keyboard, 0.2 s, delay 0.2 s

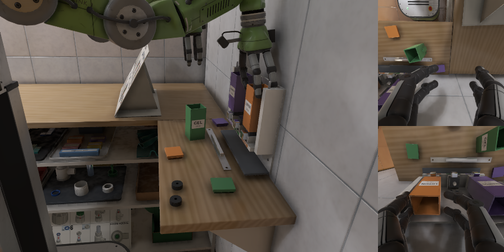R 180 173 679, 16 99 1, -14 2 99, 64, tips 19 -67 146, 18 13 146, -18 13 145, -18 -67 147. L 20 157 943, 11 99 2, -11 0 99, 72, tips 18 75 146, 18 -13 147, -18 -13 147, -18 70 147. Base. Camera 404, 1 40 92, 100 -2 0

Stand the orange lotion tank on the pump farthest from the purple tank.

R> z10 thumb 0 -1 0 index 0 -2 0 middle 0 -2 0 ring 0 1 0 L> x1
